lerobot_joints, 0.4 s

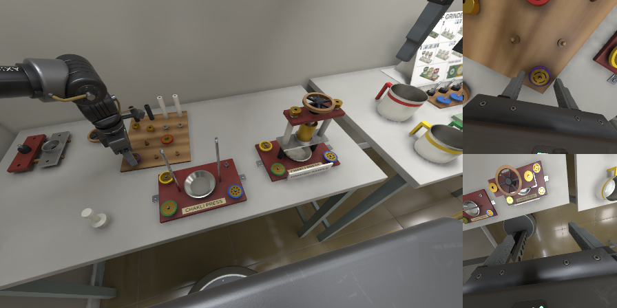R joints -1 147 19 107 -80 58 124, 358 -428 409, 0 0 -100, 0 -100 0, 110. L joints 106 20 -125 85 -62 18 -100, 590 218 41, 0 0 -100, -96 -27 0, 59. Torso joints 666. Base. Camera 124 -19 536, 61 -15 -78, -24 -97 0
{"right_j1.pos": -0.7, "right_j2.pos": 146.8, "right_j3.pos": 19.4, "right_j4.pos": 107.4, "right_j5.pos": -80.4, "right_j6.pos": 58.1, "right_j7.pos": 123.7, "right_grip.pos": 100, "left_j1.pos": 106.5, "left_j2.pos": 20.0, "left_j3.pos": -124.9, "left_j4.pos": 84.9, "left_j5.pos": -62.5, "left_j6.pos": 18.0, "left_j7.pos": -99.8, "left_grip.pos": 54, "t1.pos": 665.6, "forward.pos": 0.0, "left.pos": 0.0, "turn_left.pos": 0.0}

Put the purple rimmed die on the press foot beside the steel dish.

{"right_j1.pos": -0.7, "right_j2.pos": 146.8, "right_j3.pos": 19.4, "right_j4.pos": 107.4, "right_j5.pos": -80.4, "right_j6.pos": 58.1, "right_j7.pos": 123.7, "right_grip.pos": 100, "left_j1.pos": 104.7, "left_j2.pos": 19.9, "left_j3.pos": -125.2, "left_j4.pos": 84.4, "left_j5.pos": -61.4, "left_j6.pos": 16.7, "left_j7.pos": -99.9, "left_grip.pos": 54, "t1.pos": 665.6, "forward.pos": -0.2, "left.pos": 0.0, "turn_left.pos": 0.0}
